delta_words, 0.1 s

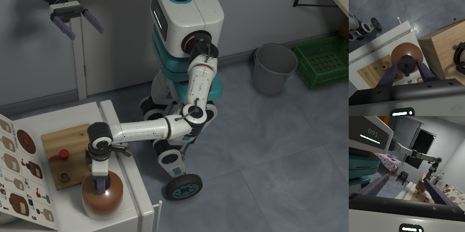R -213 1249 1327, 66 7 -75, -70 -30 -65, 128. L -106 1351 749, 0 100 1, 6 1 -100, 67. Base. Camera 1522, 8 79 60, 100 -10 0

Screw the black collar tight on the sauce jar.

L right 0 close 16 B500500500
